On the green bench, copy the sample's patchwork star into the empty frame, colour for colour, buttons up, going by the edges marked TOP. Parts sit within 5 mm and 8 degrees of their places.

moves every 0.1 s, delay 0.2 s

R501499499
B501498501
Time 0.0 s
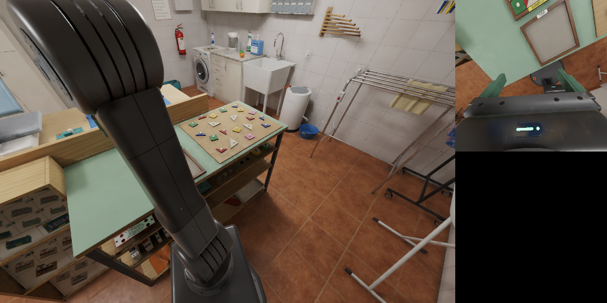C543 R405588371500600500596500527110e463511301 E484543

B502493503
B504487505
B506480508
R502500501 B509474510
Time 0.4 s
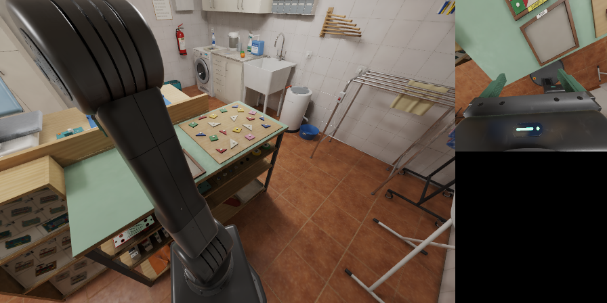C543 R405588371500600500596500527110e463511301 E484543

B511467513
B513462515
B514457518
B516452520
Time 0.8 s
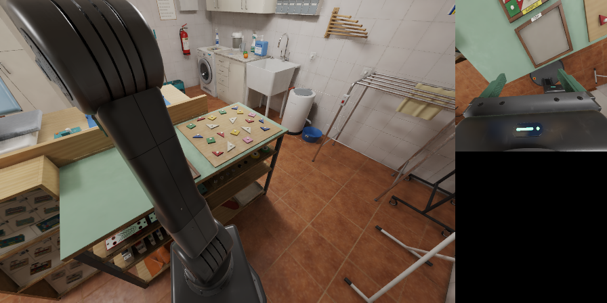C543 R405588371500600500596500527110e462511300 E484543

B518447521
B519443522
B520440524
B521437526
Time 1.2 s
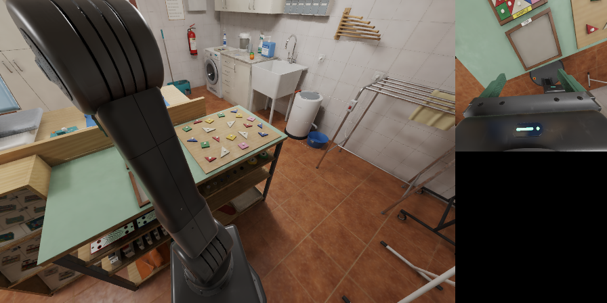C543 R405588371500600500596500527110e461511300 E484543

B522435526
B523433527
B523432527
B523432527
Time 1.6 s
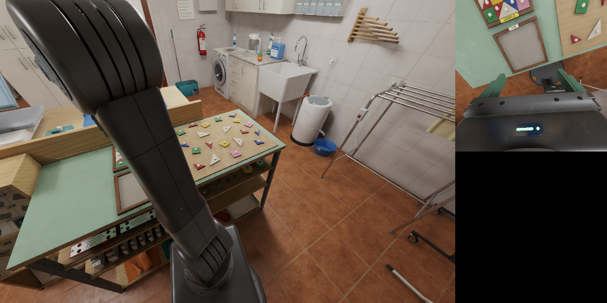C543 R405588371500600500596500527110e463511301 E484543

B523433527
B523434527
B522436526
B521438525
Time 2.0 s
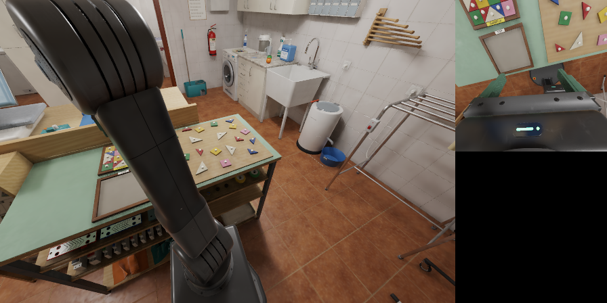C543 R405588371500600500596500527110e463511301 E484543

B520441524
B519444523
B517448521
B516453519
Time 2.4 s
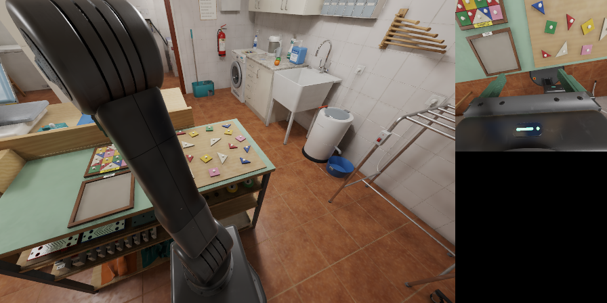C543 R405588371500600500596500527110e460511299 E484543

B514458517
B512463515
B510469512
B508475510
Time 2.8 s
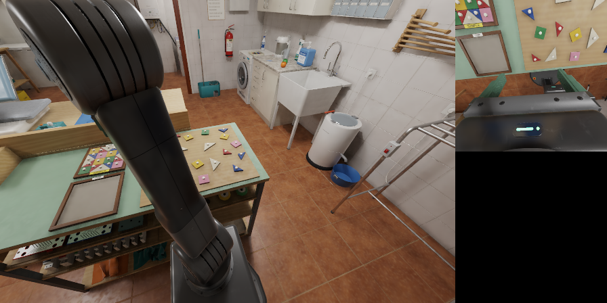C543 R405588371500600500596500527110e463511301 E484543

B506481508
B504488505
hold
hold
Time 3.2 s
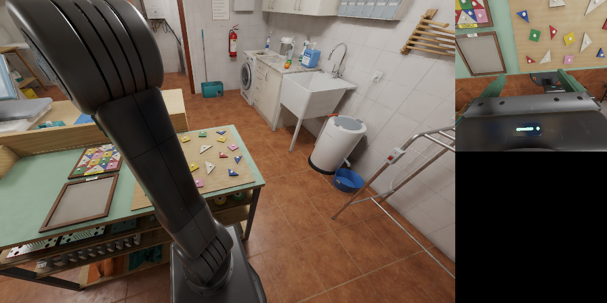C543 R405588371500600500596500527110e463511301 E484543

hold
hold
hold
E505500
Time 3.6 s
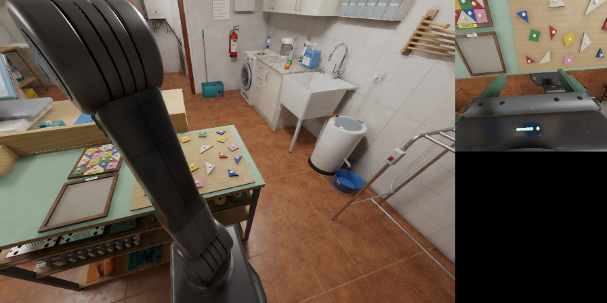C543 R405588371500600500596500527110e463511301 E484543

E526499
E556498
E583497
E592497
E579497
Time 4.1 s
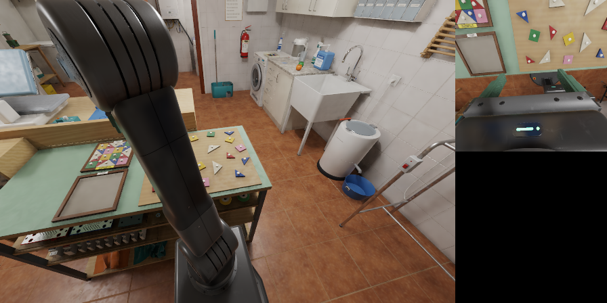C543 R426588382500600500599500513110e473511305 E492543

E550498
hold
hold
hold
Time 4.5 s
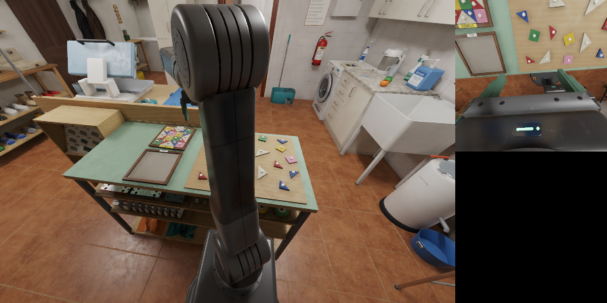C542 R474588397500600500599500483110e497511309 E510542

hold
hold
hold
R502511502500500500460
R504523505500500500460
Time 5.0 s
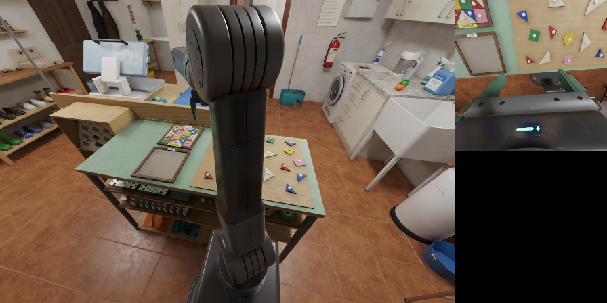C542 R480588397500600500598500480110e500511309 E511542

R506535509500500500460
R507543511500500500460
R508547512500500500460
R508547512501500500473
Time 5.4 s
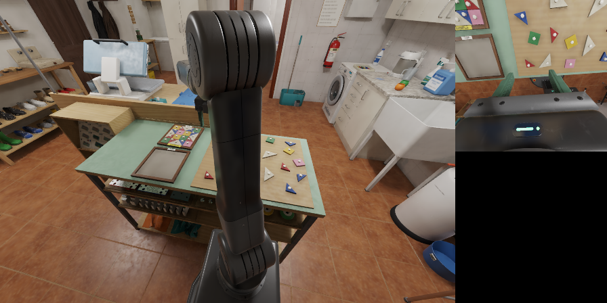C542 R482603401500600499598500480055e498513316 E511542

R508548512
R508548511
R508547511
R507547512
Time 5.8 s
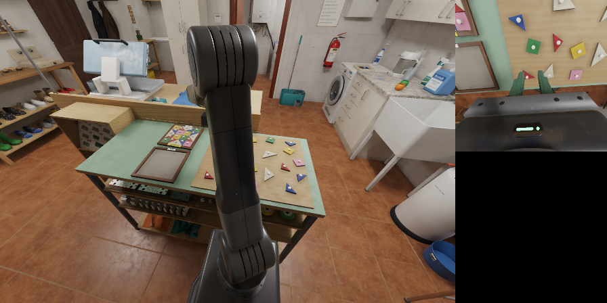C542 R485624407500600500598500480028e495518328 E511542

R507547511
R507545509
R505537506
R503528503
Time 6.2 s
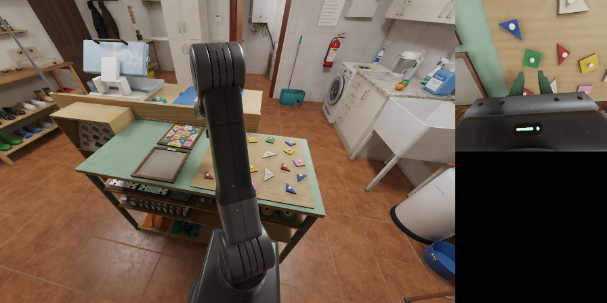C542 R488643411500600500598500480028e493524338 E511542

R501514500
R501504499
hold
hold
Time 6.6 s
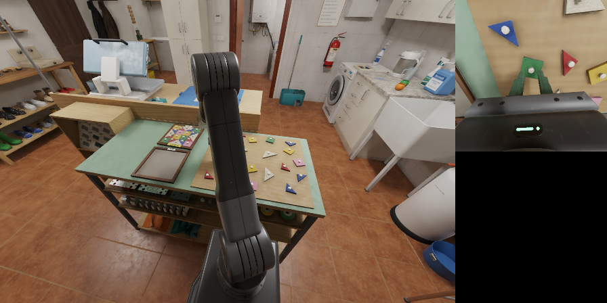C542 R489653413500600500598500480028e491529347 E511542

hold
hold
R501498499
R501498498
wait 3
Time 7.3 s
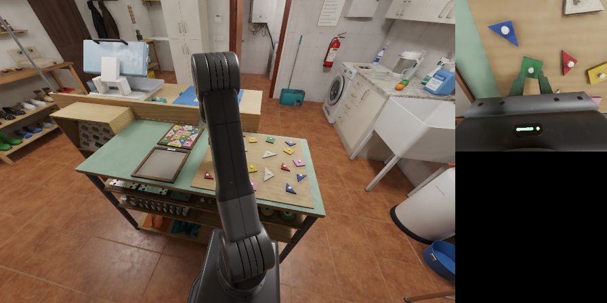C542 R489653413500600500598500480028e491529346 E511542

R500503499
R500507499
R500511499
R501513500
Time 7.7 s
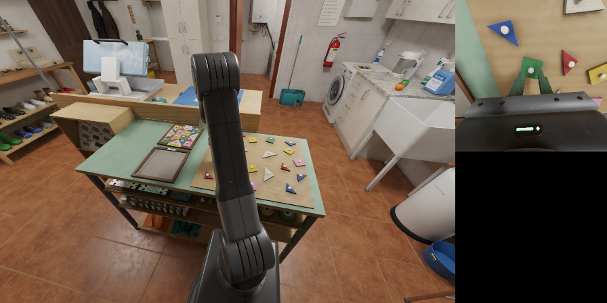C542 R489654413500600500598500480028e491529347 E511542

R501513499
R501510499
R500505499
hold
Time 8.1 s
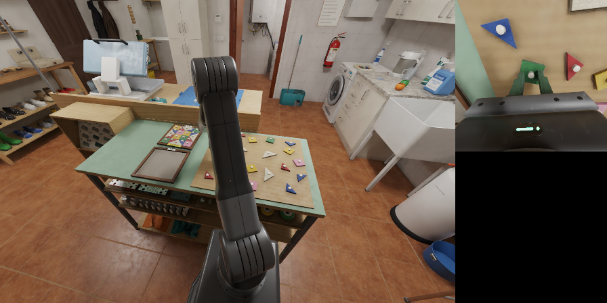C542 R489660413500600500598500480028e490533351 E511542

hold
hold
R501499499500500500472
hold
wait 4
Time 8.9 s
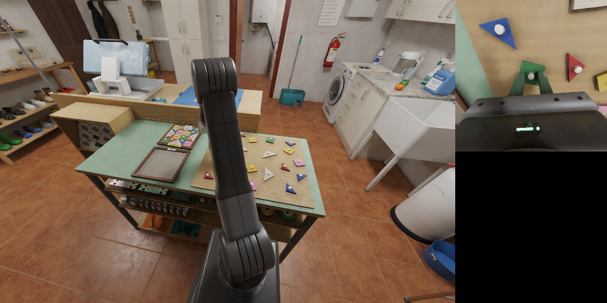C542 R489661413500600500598500480028e490533351 E511542

hold
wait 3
R499487499
R495474500500499500500
R480470502500496500500
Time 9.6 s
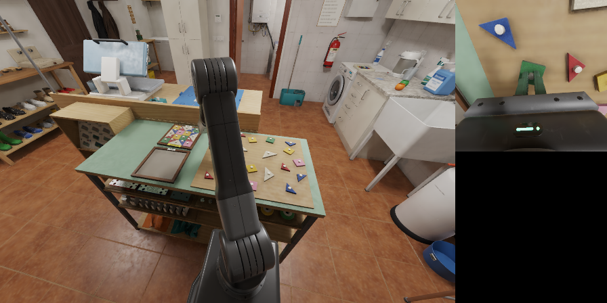C542 R489660413500600500598500480011e490533351 E511542

R464474505500493500500
R454484508500492500500
R450493509500492501500
R448498509500491501500
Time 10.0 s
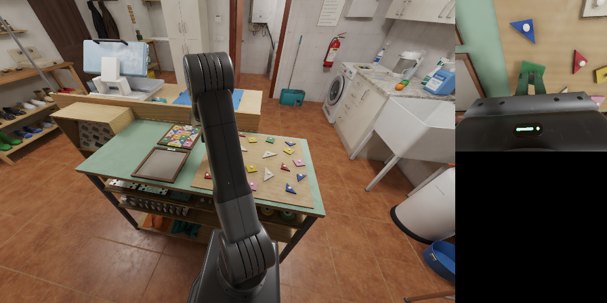C542 R477649415501600500599499487011e487529345 E511542

R448499509500491501500
R448499508500491501500
R448500508501491501500
R449502508501492500500
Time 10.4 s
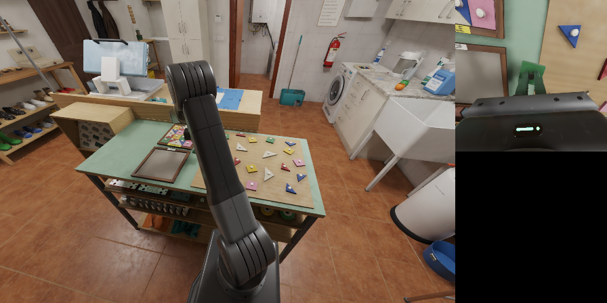C542 R451648420500600500600500502011e474536348 E511542

R453506508500493500500
R466513506500495501500
R481518503
R493512500
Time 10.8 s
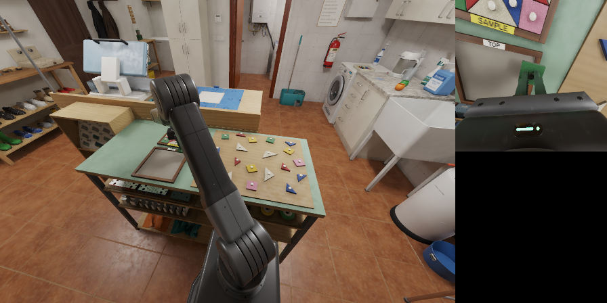C542 R432651424500600500599500513011e463544351 E511542

hold
R501499499500499500500
R501499499
hold
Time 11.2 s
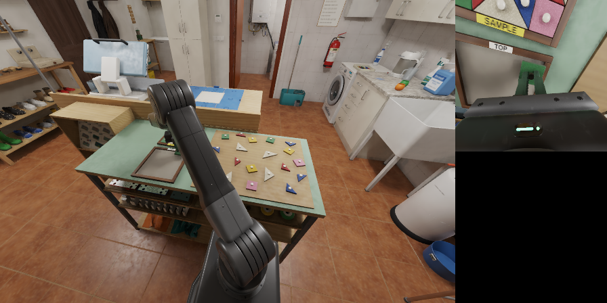C542 R430655424500600500599500513011e462546352 E511542

hold
R501504498
R501509498
R501511499
R501510499
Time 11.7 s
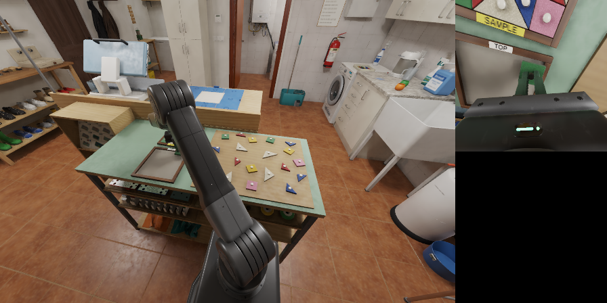C542 R430656424500600500599500514011e461547352 E511542

R502507500
R503505501
R502503500
R501502499
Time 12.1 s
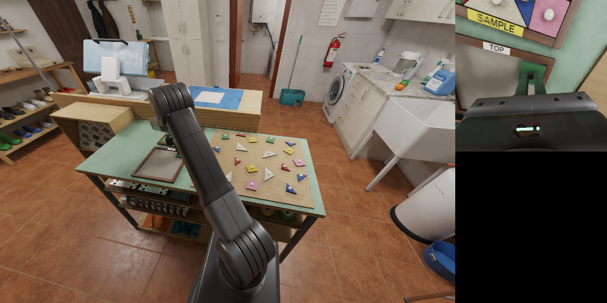C542 R430661424500600500599500514011e461549354 E511542

hold
hold
hold
R501499499500501500517
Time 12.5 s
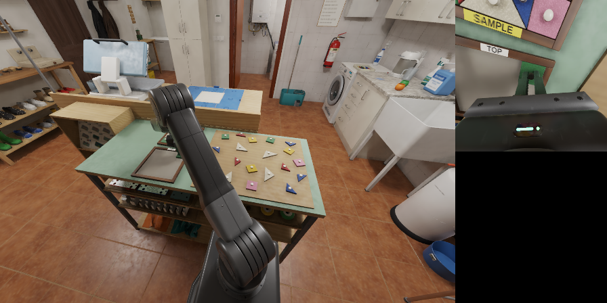C542 R430662424500600500599500514011e460550354 E511542

hold
hold
hold
hold
hold
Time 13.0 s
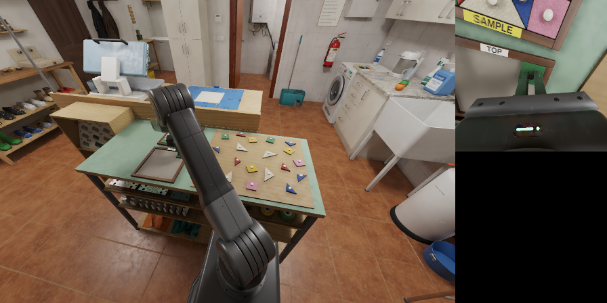C542 R430662424500600500599500513028e460550354 E511542

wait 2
R501487499
R504475501
R514469508
R525471516
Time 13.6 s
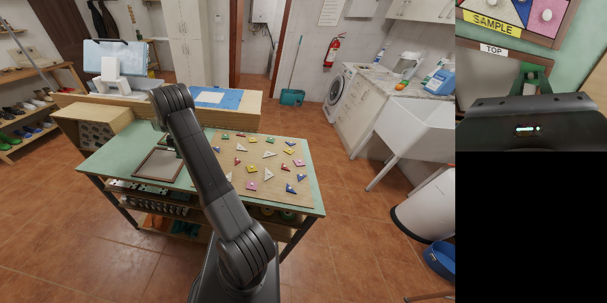C542 R430660424500600500599500513028e461549354 E511542

R535481522500499500500
R540490526
R542497528
R542499528
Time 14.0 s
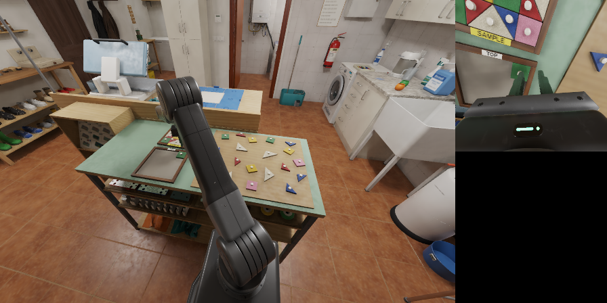C542 R442648432500600500599500514028e470545356 E511542

R543499527
R543499527
R542499528
R542499528
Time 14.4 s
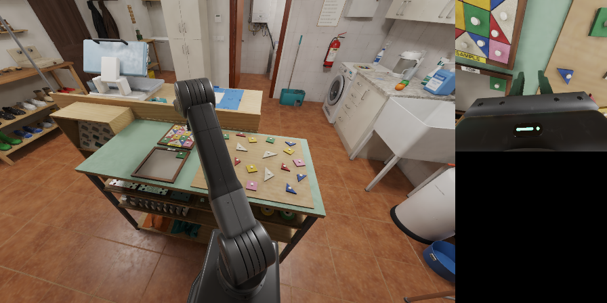C542 R461648445500600500599500514028e479550364 E511542

R542499527
R542500527
R542501527501499500500
R540504525
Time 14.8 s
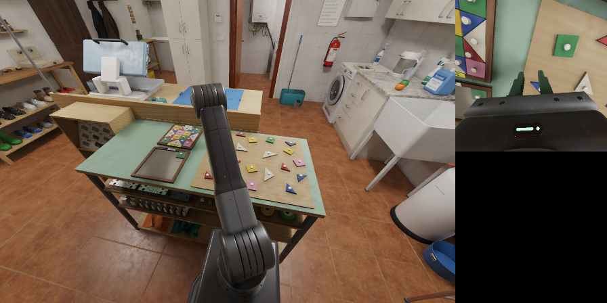C542 R479648457500600500599500514028e487557372 E511542

R529509519
R517513511
R508509504
hold
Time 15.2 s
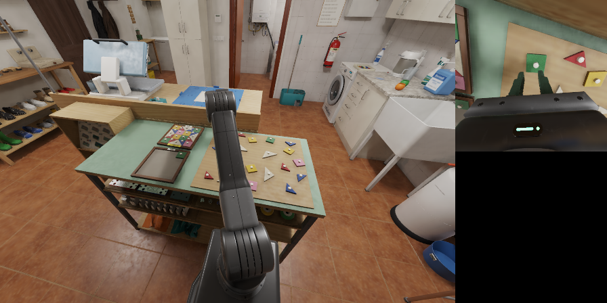C542 R493651467499600500599501515028e493566379 E511542

R501499499
hold
R500500499
R500504499
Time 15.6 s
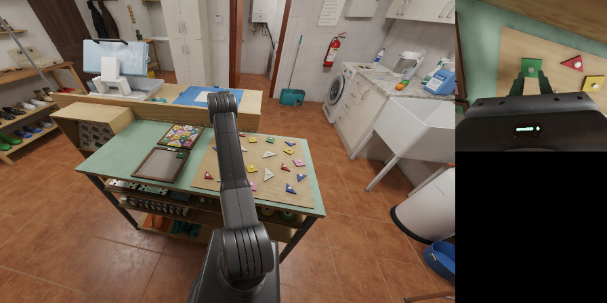C542 R495653468500600500599500515028e494566379 E511542

R500508499
R501511499
R501513499
R500512499
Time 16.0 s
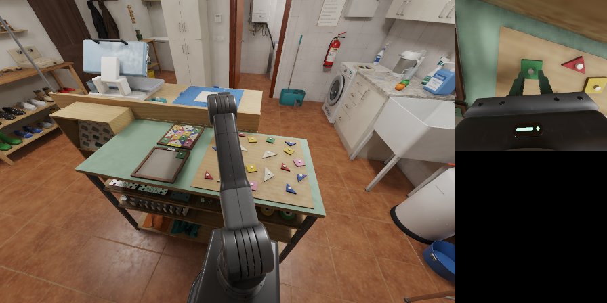C542 R495656468500600500599500515028e493567380 E511542

R500509499
hold
hold
R501499499
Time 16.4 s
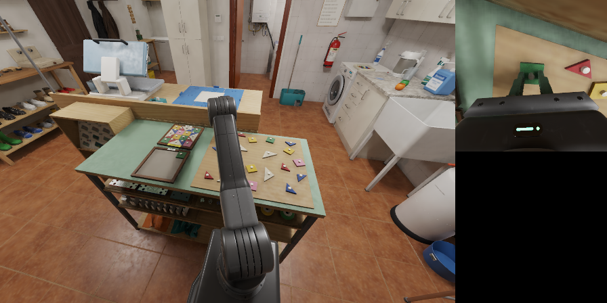C542 R495661468500600500599500515028e493570381 E511542

hold
R501499499500500500471
hold
hold
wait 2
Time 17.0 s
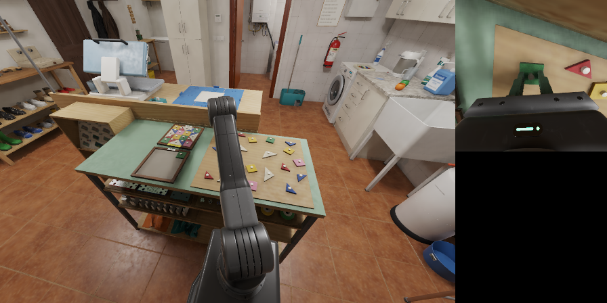C542 R495661468500600500599500515025e493570381 E511542

hold
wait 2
R499487498
R496474495
R483469487500501500500
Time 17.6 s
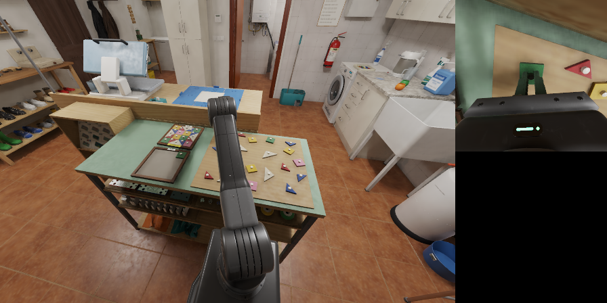C542 R495660468500600500599500515012e493570381 E511542

R470473478
R461483472500502500500
R457493469
R456498469500502500500
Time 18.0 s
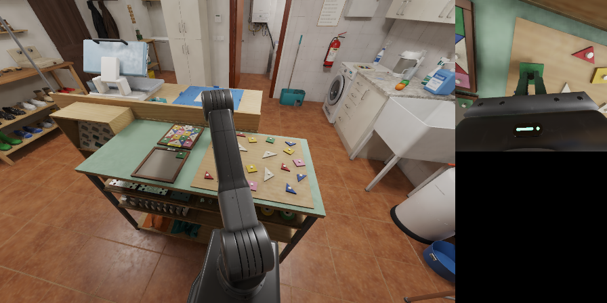C542 R485649462500600500599500514012e490560375 E511542

R456499469500503500500
R456499468
R456499468500502501500
R456498468500503501500
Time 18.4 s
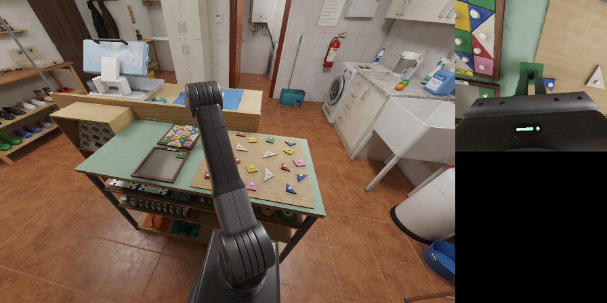C542 R463648447500600501599500510012e478550364 E511542

R456499468
R456499468499502500500
R456499469499503500500
R456499469
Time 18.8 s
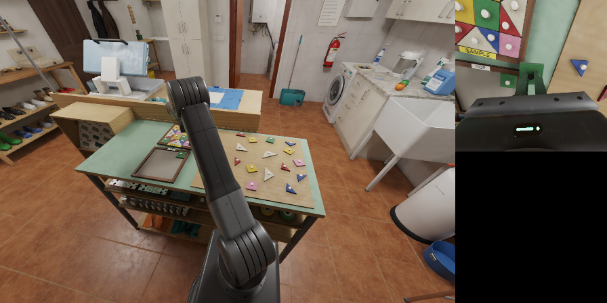C542 R446648435500600501600500507012e471546357 E511542

R456499468500502501500
R456499468500503500500
R456499468500503500500
R456499468
